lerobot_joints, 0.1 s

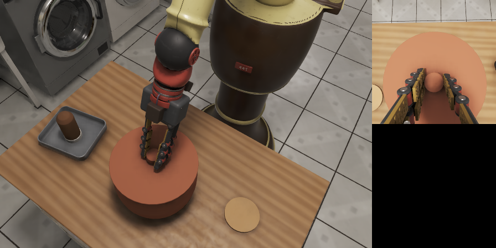R joints 8 23 29 94 2 13 -3, 686 -84 202, 35 -4 -93, -12 -99 -1, 34. Torso joints 359. Camera 989 115 864, -52 -21 -83, -42 91 4
{"j1.pos": 7.7, "j2.pos": 22.6, "j3.pos": 29.2, "j4.pos": 93.7, "j5.pos": 2.4, "j6.pos": 13.3, "j7.pos": -2.8, "grip.pos": 26, "t1.pos": 358.7}

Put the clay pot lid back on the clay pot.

{"j1.pos": 7.6, "j2.pos": 23.0, "j3.pos": 29.6, "j4.pos": 93.7, "j5.pos": 2.4, "j6.pos": 12.5, "j7.pos": -2.8, "grip.pos": 0, "t1.pos": 358.9}
